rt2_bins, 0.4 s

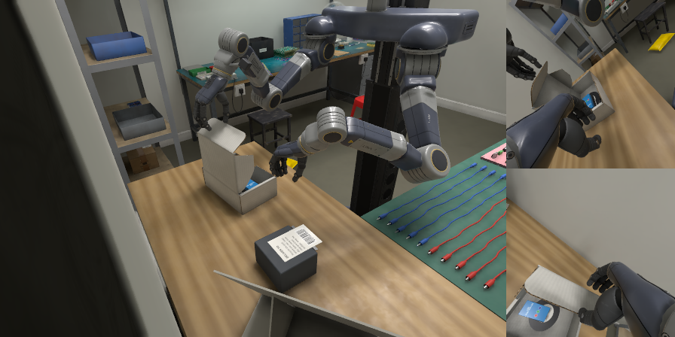R 625 -67 274, -9 0 -100, 100 -1 -9, 44, tips 15 17 124, 21 76 126, 4 77 125, -12 77 121, -27 78 109. L 504 138 139, 10 -8 -99, -16 98 -9, 28, tips 15 -25 124, 21 -68 125, 4 -68 125, -13 -69 121, -28 -71 109. Base. Camera 956 724 637, -41 -74 -54, -84 53 -7

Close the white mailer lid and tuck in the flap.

0 142 147 123 128 129 170 138 128 128 128 128 128 128 128 128 128 128 128 128 128 128 128 128 128 128 128 128 128 180 128 128 128 128 128 128 128 128 128 128 128 128 128 128 128 128 128 128
